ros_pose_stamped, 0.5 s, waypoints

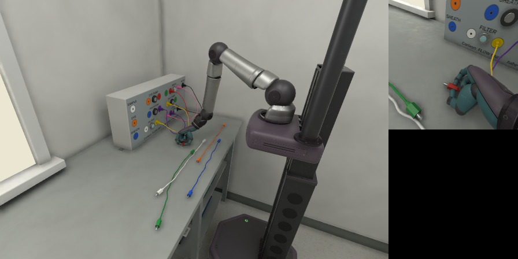R 515 -36 835, -8 43 -90, 98 20 0, 1, tips 19 35 105, 18 59 106, 7 45 63, -10 42 56, -22 42 51. Base. Camera 74 862 1455, 34 -82 -45, -92 -40 4
pose: {position: {x: 0.5149, y: -0.0356, z: 0.8350}, orientation: {x: -0.617, y: -0.754, z: -0.143, w: 0.172}}
gripper: {position: 0.0014}
thumb: {thumb_x: 0.0187, thumb_y: 0.0352, thumb_z: 0.1051}
index: {index_x: 0.0185, index_y: 0.0586, index_z: 0.1063}
middle: {middle_x: 0.0067, middle_y: 0.0447, middle_z: 0.0628}
ring: {ring_x: -0.0100, ring_y: 0.0419, ring_z: 0.0563}
little: {little_x: -0.0217, little_y: 0.0418, little_z: 0.0510}
base: {forward: 0.0000, left: 0.0000, turn_left: 0.000}

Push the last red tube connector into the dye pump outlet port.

pose: {position: {x: 0.5387, y: -0.0562, z: 0.9287}, orientation: {x: -0.655, y: -0.711, z: -0.166, w: 0.194}}
gripper: {position: 0.0000}
thumb: {thumb_x: 0.0201, thumb_y: 0.0503, thumb_z: 0.0959}
index: {index_x: 0.0219, index_y: 0.0421, index_z: 0.0973}
middle: {middle_x: 0.0067, middle_y: 0.0457, middle_z: 0.0612}
ring: {ring_x: -0.0100, ring_y: 0.0430, ring_z: 0.0546}
little: {little_x: -0.0218, little_y: 0.0423, little_z: 0.0495}
base: {forward: 0.0003, left: 0.0001, turn_left: 0.001}
